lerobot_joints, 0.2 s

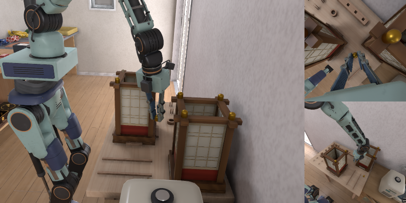R joints 24 44 -12 100 35 42 -117, 494 -219 196, 13 20 -97, 85 -53 1, 19. Torso joints 432. Base. Camera 473 -1001 601, 0 91 -41, 100 2 4
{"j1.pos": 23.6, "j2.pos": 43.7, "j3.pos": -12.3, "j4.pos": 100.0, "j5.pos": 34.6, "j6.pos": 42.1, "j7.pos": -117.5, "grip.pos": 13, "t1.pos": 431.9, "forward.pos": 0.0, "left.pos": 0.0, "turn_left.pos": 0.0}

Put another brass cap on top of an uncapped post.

{"j1.pos": 20.9, "j2.pos": 37.0, "j3.pos": -15.1, "j4.pos": 99.9, "j5.pos": 31.2, "j6.pos": 48.9, "j7.pos": -112.9, "grip.pos": 6, "t1.pos": 432.0, "forward.pos": -0.1, "left.pos": 0.0, "turn_left.pos": 0.0}
